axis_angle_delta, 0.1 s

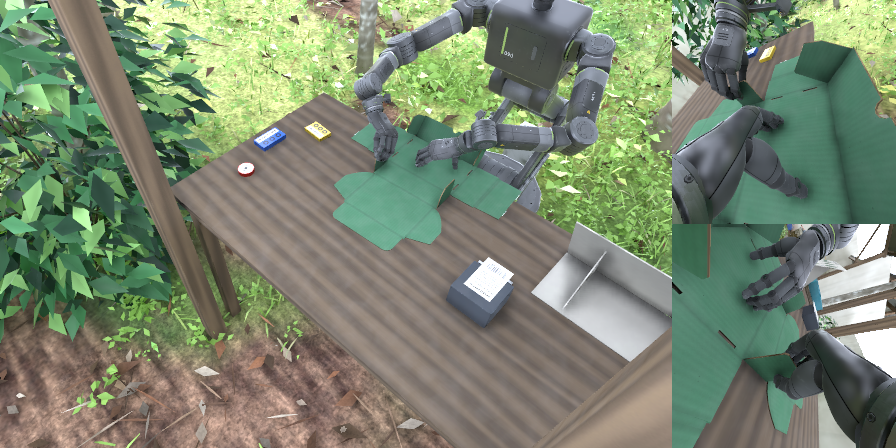R 726 -109 852, 50 14 -86, -4 99 14, 8, tips 15 36 124, 21 59 125, 4 59 125, -12 59 122, -28 60 110. L 590 26 816, -13 -13 -98, -45 89 -6, 96, tips 16 14 122, 21 -105 124, 5 -105 126, -12 -107 122, -28 -103 103. Base. Camera 1652 581 1898, -46 -44 -77, -69 73 -1

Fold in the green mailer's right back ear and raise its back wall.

right position: 0.1 0.0 0.0; rotation: -0.01 0.35 0.94 0.1; gripper: 0.5; thumb: 0.0 0.3 0.0; index: 0.0 -0.4 0.0; middle: 0.0 -0.5 0.0; ring: 0.0 -0.5 0.0; little: 0.0 -0.6 0.0
left position: -0.2 0.2 -1.7; rotation: 0.66 0.75 0.05 1.8; thumb: -0.2 -0.5 0.1; index: 0.0 -0.1 0.0; middle: -0.3 -0.4 0.0; little: 0.0 -0.2 -0.1
base: 0.0 0.0 0.0
